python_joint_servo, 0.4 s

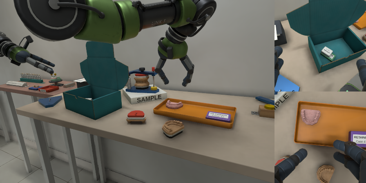R joints 52 -8 107 42 -108 54, 369 -432 145, 31 -10 -95, -22 -98 3, 46, tips 0 -32 145, 12 31 147, -12 31 146. L joints 10 -9 101 63 -111 16, 441 87 189, 46 -68 -57, -83 -56 0, 126, tips 0 75 145, 12 -74 147, -12 -74 147. Torso joints 827. Base. Camera -229 -404 287, 94 17 -29, 16 -99 -6
right.servo_j([0.904, -0.141, 1.869, 0.737, -1.891, 0.947])
right.gripper.move(0.046)
right.move_thumb(0.000, -0.032, 0.145)
right.move_index(0.012, 0.031, 0.147)
right.move_middle(-0.012, 0.031, 0.146)
left.servo_j([0.183, -0.159, 1.763, 1.100, -1.932, 0.277])
left.gripper.move(0.126)
left.move_thumb(0.000, 0.075, 0.145)
left.move_index(0.012, -0.074, 0.147)
left.move_middle(-0.012, -0.074, 0.147)
torso.move(0.827)
base.move(0.000, 0.000, 0.000)

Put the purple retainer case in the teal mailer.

right.servo_j([1.118, 0.040, 1.524, 0.742, -1.813, 0.706])
left.servo_j([0.183, -0.159, 1.764, 1.100, -1.931, 0.277])
